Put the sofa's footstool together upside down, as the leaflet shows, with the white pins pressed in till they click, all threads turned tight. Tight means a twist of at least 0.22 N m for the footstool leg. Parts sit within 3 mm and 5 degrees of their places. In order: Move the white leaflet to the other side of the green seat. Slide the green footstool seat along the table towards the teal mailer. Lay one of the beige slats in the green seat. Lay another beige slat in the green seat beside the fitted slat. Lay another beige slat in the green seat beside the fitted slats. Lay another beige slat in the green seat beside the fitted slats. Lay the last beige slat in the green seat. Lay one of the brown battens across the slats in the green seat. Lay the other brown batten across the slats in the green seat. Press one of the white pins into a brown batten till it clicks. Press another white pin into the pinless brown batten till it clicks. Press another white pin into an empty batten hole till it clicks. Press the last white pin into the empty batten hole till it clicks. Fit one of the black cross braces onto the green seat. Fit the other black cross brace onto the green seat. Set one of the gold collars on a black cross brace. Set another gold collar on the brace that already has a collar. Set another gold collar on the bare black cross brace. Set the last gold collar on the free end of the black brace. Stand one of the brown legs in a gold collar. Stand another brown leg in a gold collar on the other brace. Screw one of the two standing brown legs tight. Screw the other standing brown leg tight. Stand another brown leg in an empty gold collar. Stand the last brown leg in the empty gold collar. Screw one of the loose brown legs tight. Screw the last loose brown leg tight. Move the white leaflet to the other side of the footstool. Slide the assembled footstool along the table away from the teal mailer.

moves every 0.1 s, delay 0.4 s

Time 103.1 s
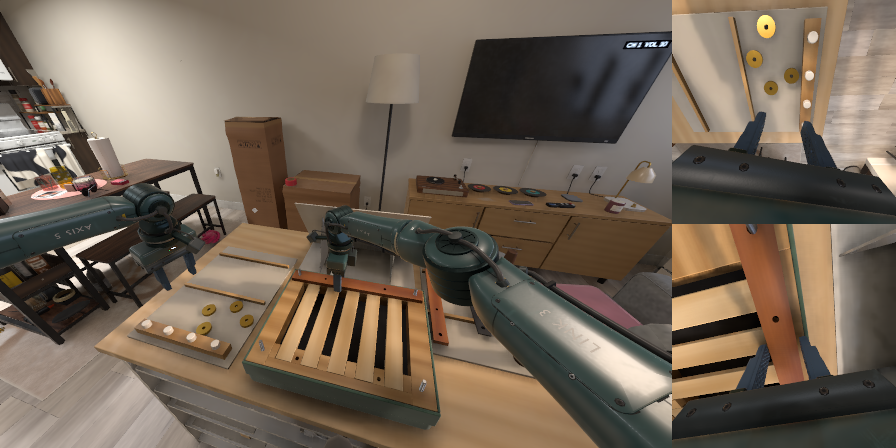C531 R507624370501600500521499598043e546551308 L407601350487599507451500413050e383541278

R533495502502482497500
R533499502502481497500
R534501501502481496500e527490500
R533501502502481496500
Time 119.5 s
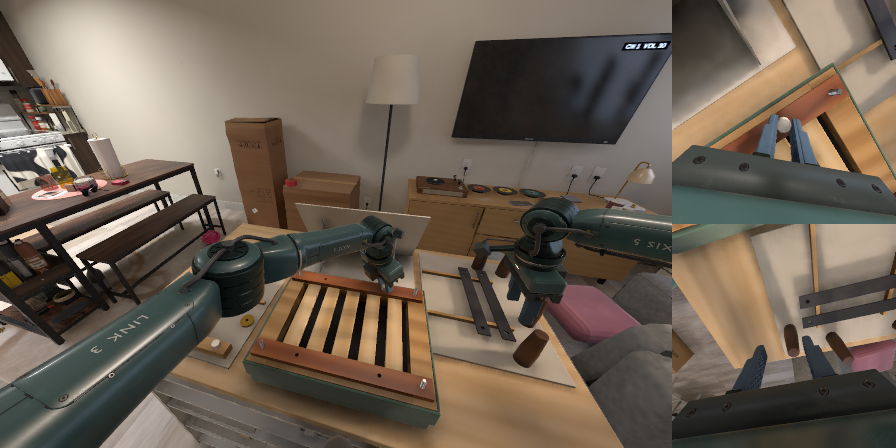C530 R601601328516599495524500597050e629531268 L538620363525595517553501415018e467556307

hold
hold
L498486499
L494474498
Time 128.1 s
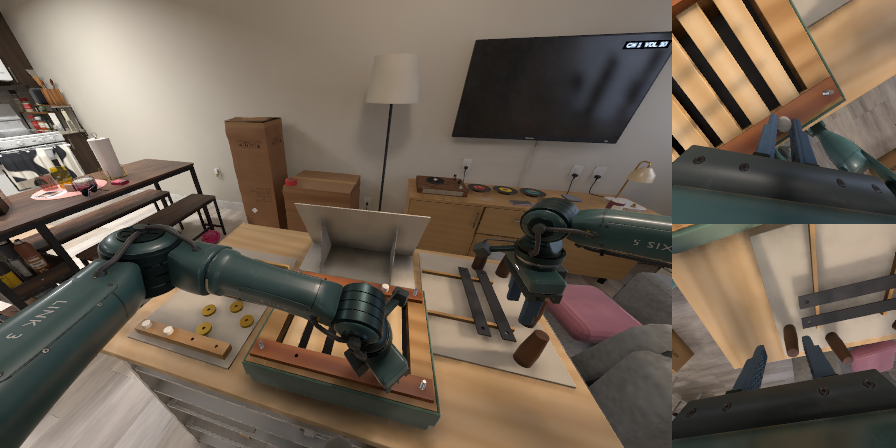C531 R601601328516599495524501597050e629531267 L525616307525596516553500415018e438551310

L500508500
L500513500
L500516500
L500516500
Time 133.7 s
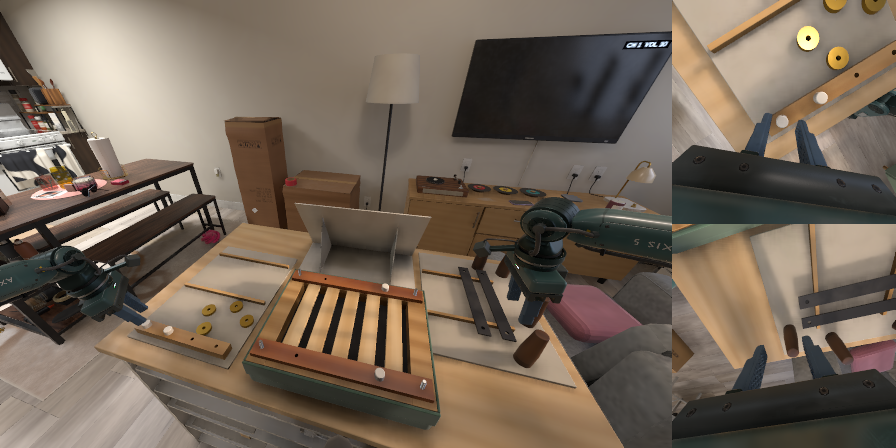C531 R601601328516599495524501597050e629531267 L375629345525596516553500415034e377552267

hold
hold
L500500500500500500466
hold
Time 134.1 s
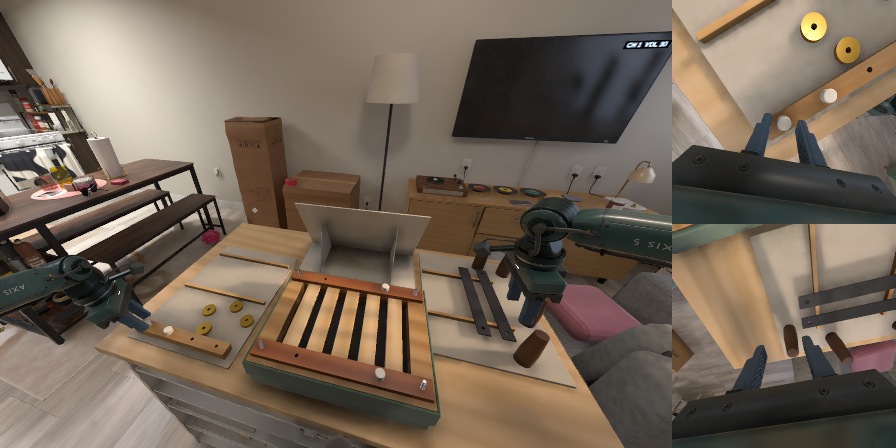C531 R601601328516599495524501597050e629531267 L375636344525596515553499415034e378555269

hold
hold
hold
hold
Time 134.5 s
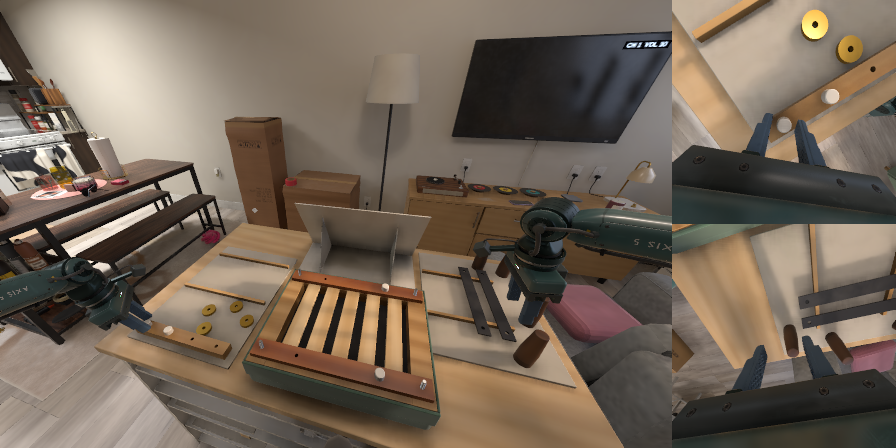C531 R601601328516599495524501597050e629531267 L375636345525596515553500415023e378555269

L500486500
L502472500
L515466503
L530470506e496485495
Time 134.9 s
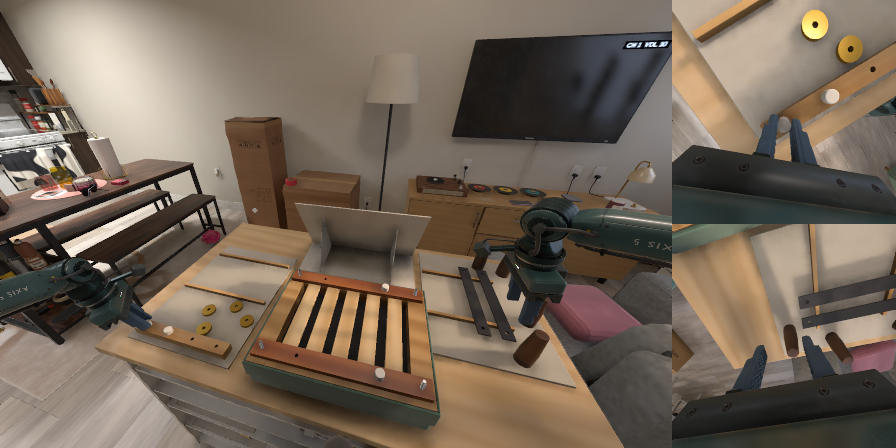C531 R601601328516599495524501597050e629531267 L375636345525596515553500415018e378555269

L543478509e500488502
L549486510e503493507
L552491511e506495512
L552493511
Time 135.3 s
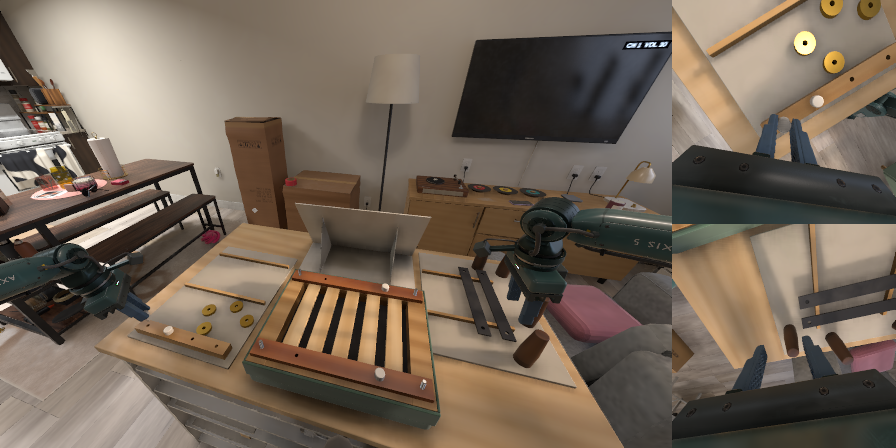C531 R601600328516599495524501597050e629531267 L381624346524596515553500415018e376549267

L553491512
L553491512
L553492511
L552492511501500499500
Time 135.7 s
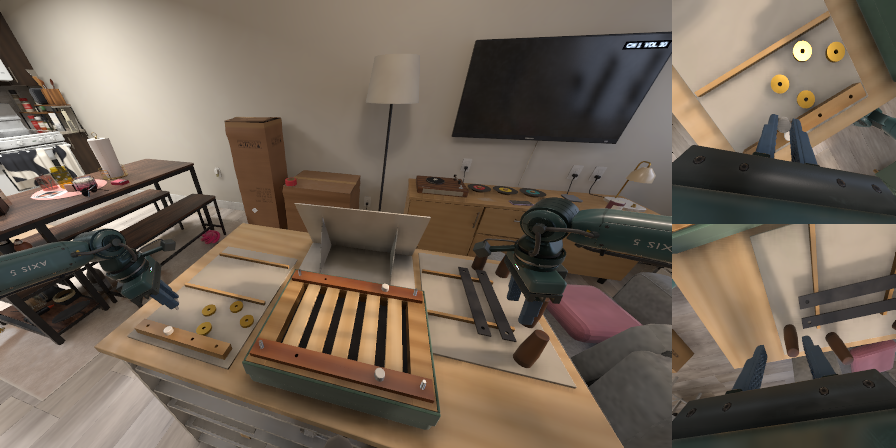C531 R601601328516599495524501597050e629531267 L399620350524596515553500415018e378548269

L552491511e517493524
L552491512e521492526
L553491511e523495527
L552492511
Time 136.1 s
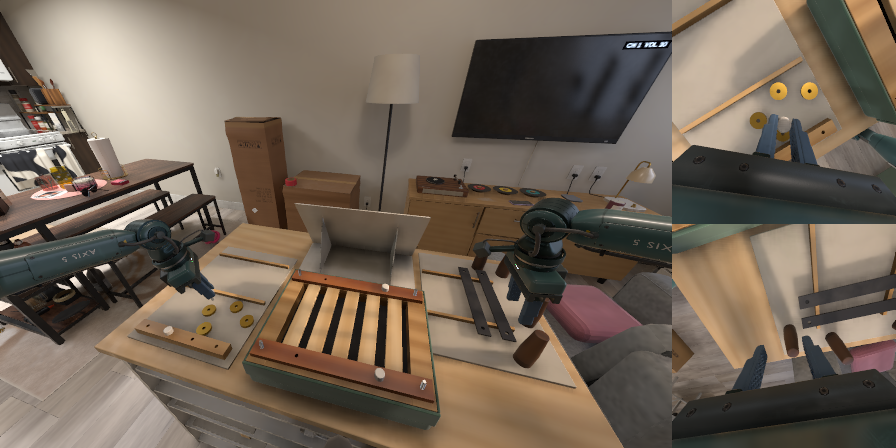C531 R601601328516599495524501597050e629531267 L422617355525596515553500415018e382547277

L552492511
L552492511
L552491511
L552491511
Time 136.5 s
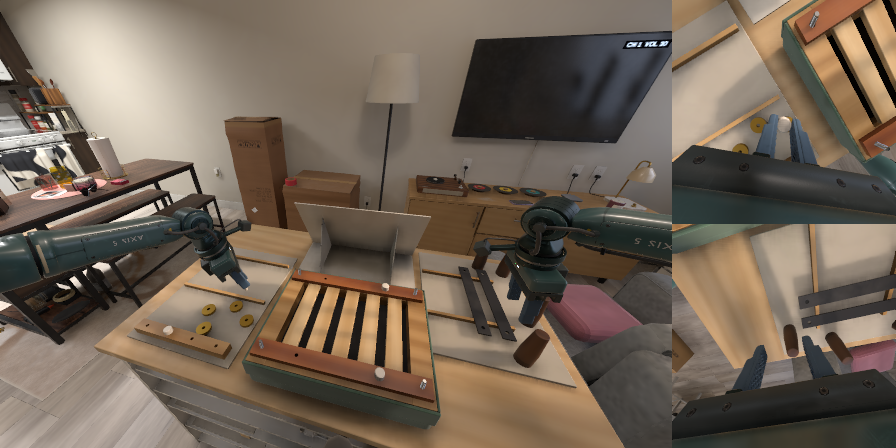C531 R601601328516599495524501597050e629531267 L444613360525596516553500415018e391544287

L552491512
L552492512
L550496511
L546502510
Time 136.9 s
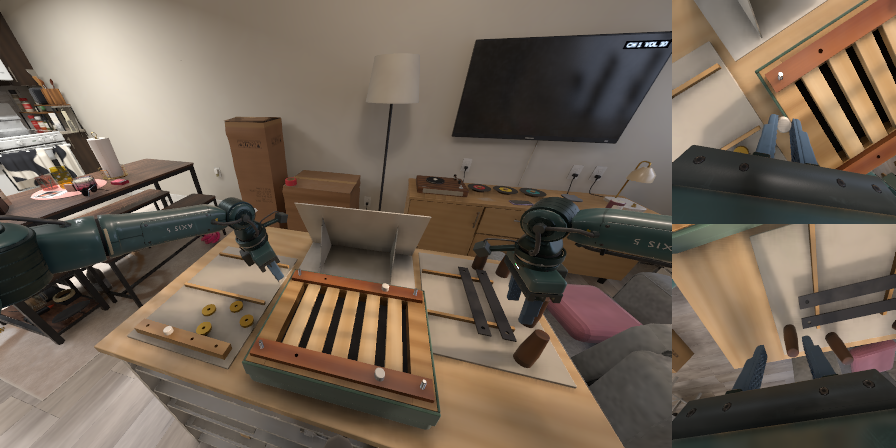C531 R601601328516599495524501597050e629531267 L469609365525596516553500415018e407543300

L530513506
L513520503
L502516501
hold
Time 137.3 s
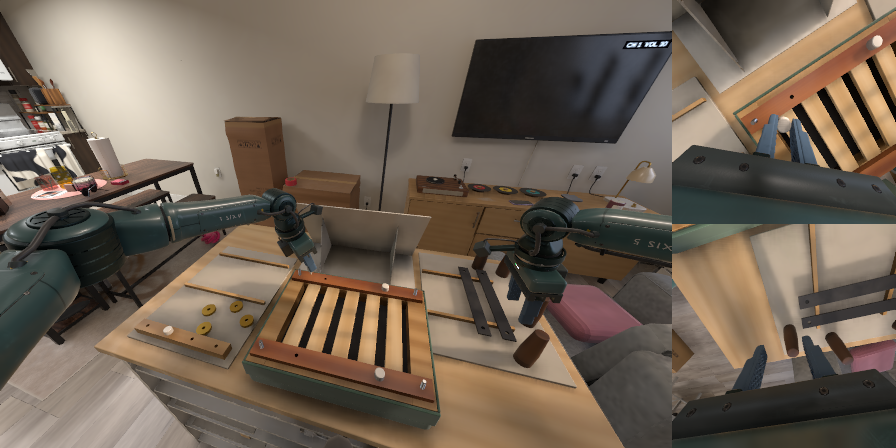C531 R601601328516599495524501597050e629531267 L487607370525596515553500415018e421543306

hold
hold
hold
L504501502500500501500
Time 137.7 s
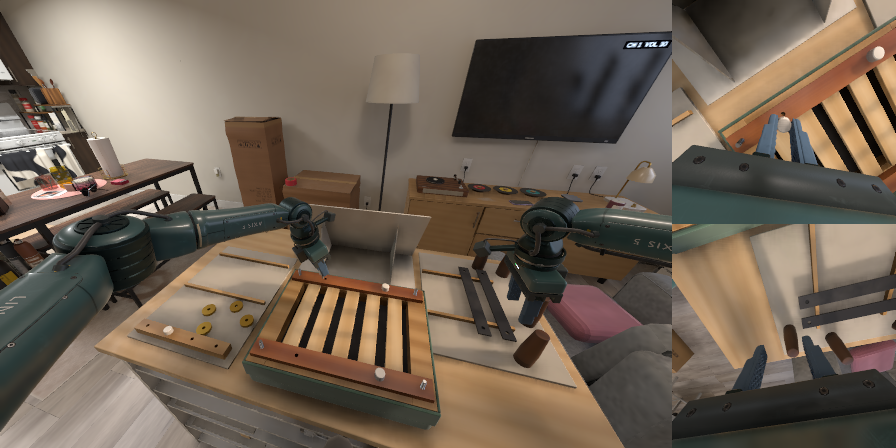C531 R601601328516599495524501597050e629531267 L493613371525595516553500415018e429546309

L508503504
L507507504501500501500
L503508502
L500508500
L500508500
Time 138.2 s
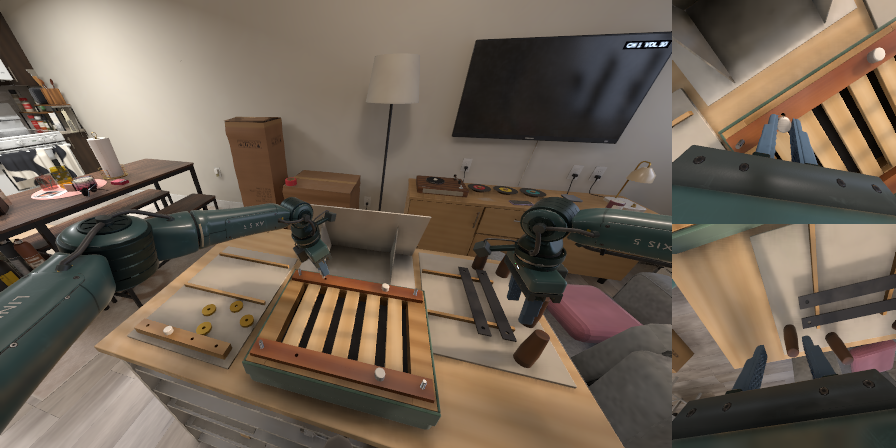C531 R601601328516599495524501597050e629531267 L495613372524596516553501415018e431547309

hold
hold
hold
L500509500
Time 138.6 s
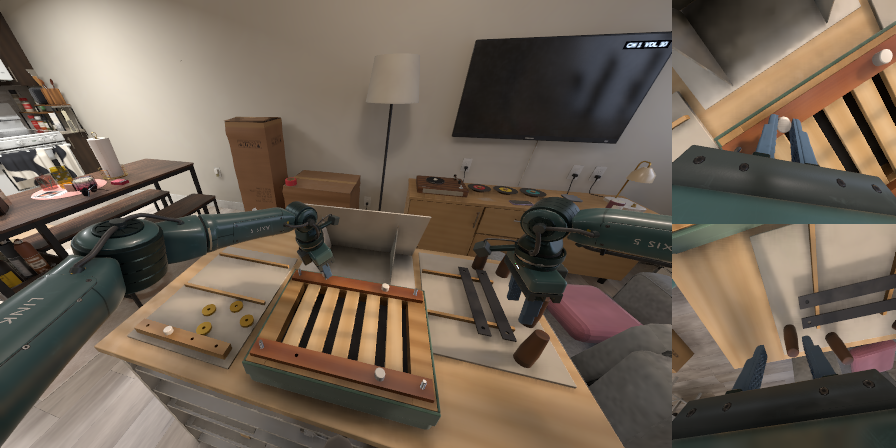C531 R601601328516599495524501597050e629531267 L495616372524596517553502415018e432548309

L500514500
L501518500e504506500
L501517499
L500518499
L500516499
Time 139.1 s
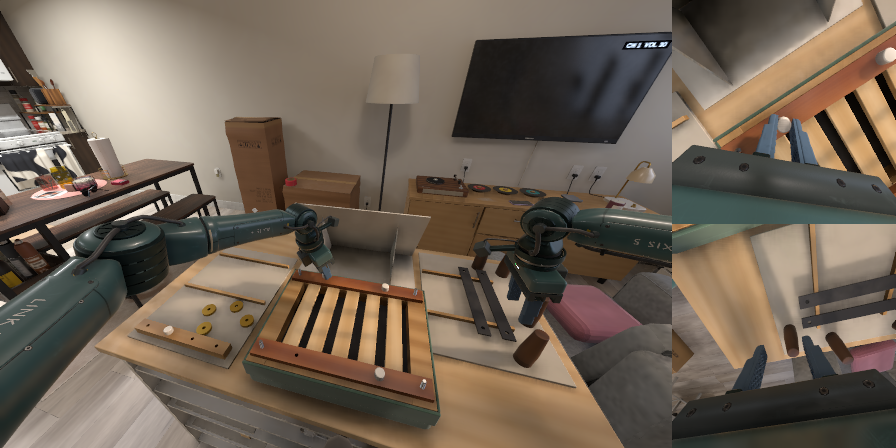C531 R601601328516599495524501597050e629531267 L495618373524596517553502415018e432549309

hold
hold
L500506499
L500500499498500501510
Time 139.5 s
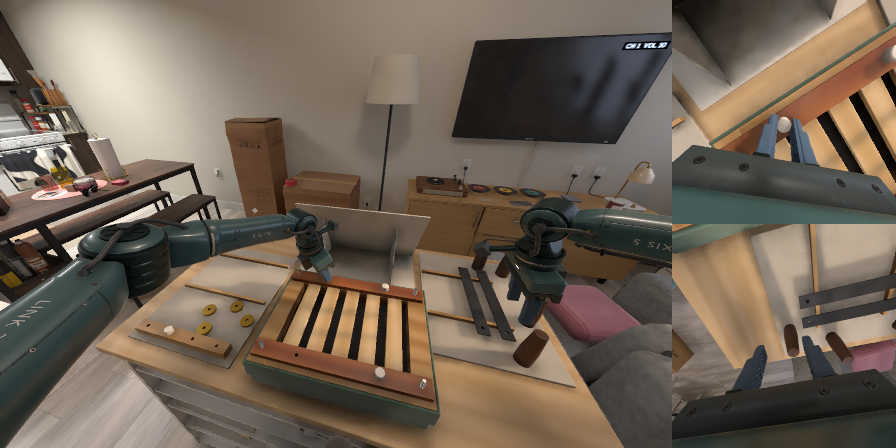C531 R601601328516599495524500597050e629531268 L495620373525595518553502415018e433550310

L500499499
hold
hold
hold
hold
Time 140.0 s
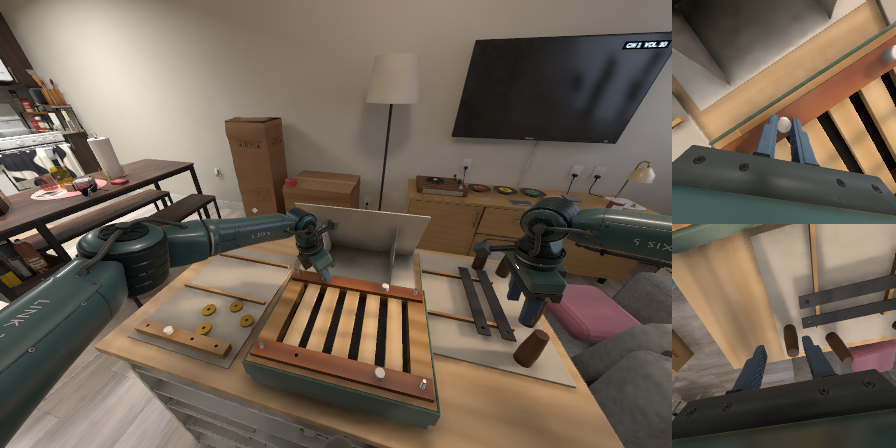C531 R601601328516599495524501597050e629531267 L495620372524596516553501415025e433549309

L498485500
L493473498500500500506
L476476493
L459490487
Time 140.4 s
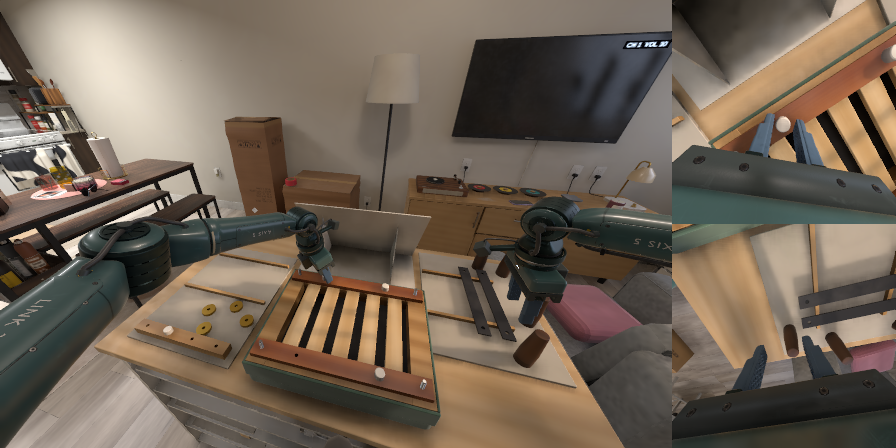C531 R601601328516599495524501597050e629531267 L495619372524596516553501415028e433549309

L448499485
L446504483
L446506483
L446507483
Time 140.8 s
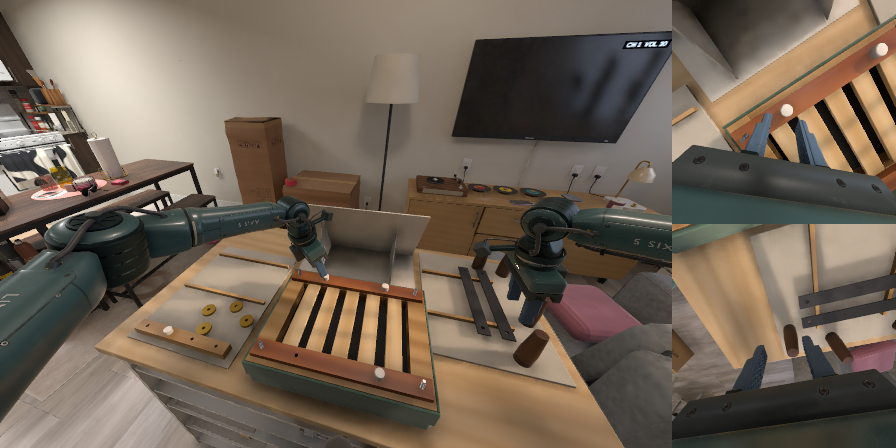C531 R601601328516599495524501597050e628531267 L488611370524596516553501415034e427545308

L447507484e461499474
L447507484e465499473
L447506484e467500471
L446506484
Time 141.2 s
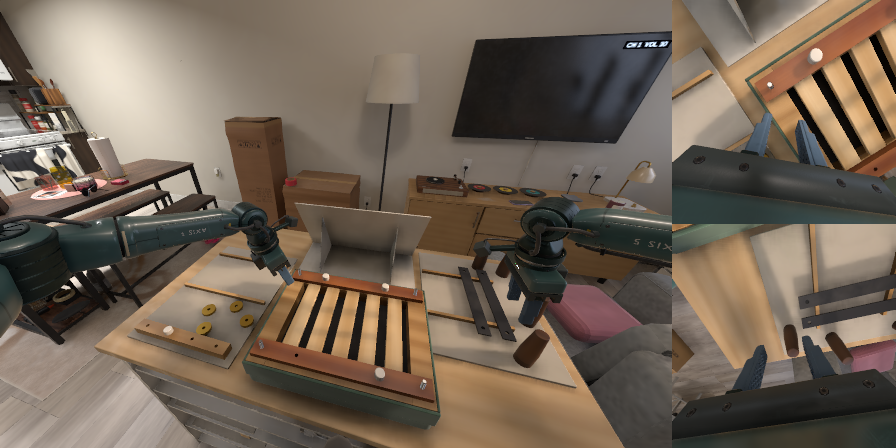C531 R601601328516599495524501597050e629531267 L466613363524596517553501415034e407544300

L447505484
L447506484
L447507484
L446507484
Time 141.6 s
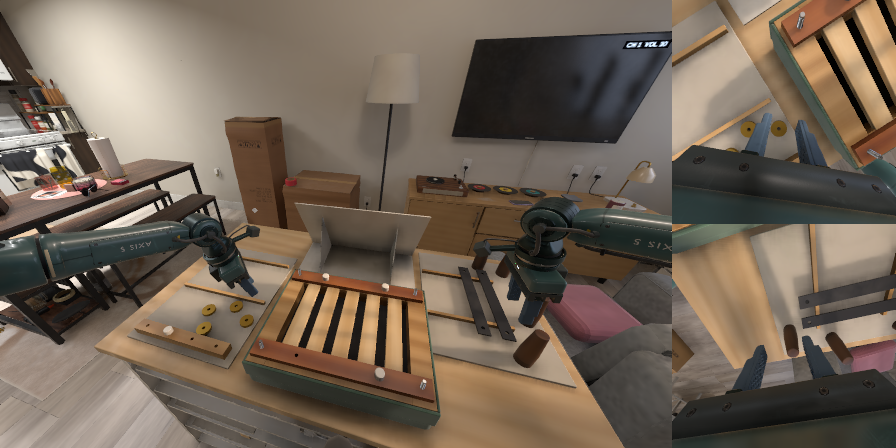C531 R601601328516599495524501597050e629531267 L440616355524596516553501415034e388544285

L446506484
L447506484
L448509484499501500500
L452512485
